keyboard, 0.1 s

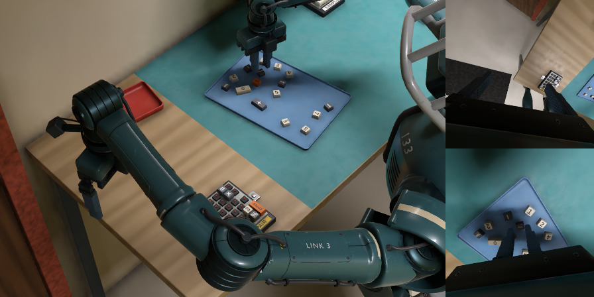R 71 1302 1305, 0 100 -1, 87 0 50, 23. L -202 1034 747, 0 100 0, 48 0 88, 110. Base. Camera 1340, -1 78 62, 100 2 0

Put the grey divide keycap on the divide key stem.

R> w1
